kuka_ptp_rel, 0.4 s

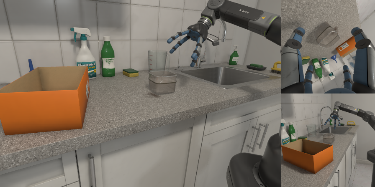R joints -69 -67 -77 70 145 -95 114, 329 -420 169, 49 39 -78, 61 48 63, 150, tips 0 -86 147, 86 0 146, 0 86 147, -86 0 146. Camera 279 386 262, 27 -90 -35, -96 -29 2

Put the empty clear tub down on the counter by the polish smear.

END
